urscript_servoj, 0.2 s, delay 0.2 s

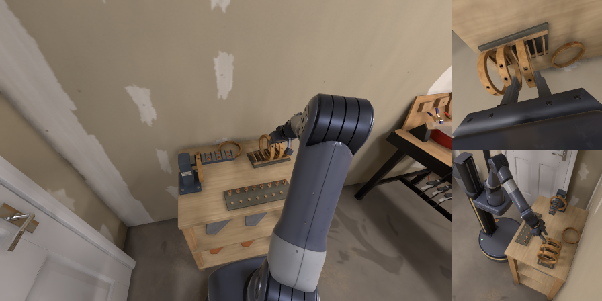R joints 27 38 79 30 37 -53, 616 -209 169, 55 5 -83, -10 99 0, 34. Torso joints 539. Base. Head -10 43. Camera 23 139 711, 72 -12 -68, -17 -99 0
servoj([0.4719, 0.6693, 1.3847, 0.5167, 0.6461, -0.9212])
rq_move(176)
set_torso([0.539])
set_base([0.000, 0.000, 0.0000])
set_head([-0.1694, 0.7490])

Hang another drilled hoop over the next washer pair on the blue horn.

servoj([0.4513, 0.7144, 1.3522, 0.4888, 0.6363, -0.8862])
set_base([0.000, 0.000, -0.0005])
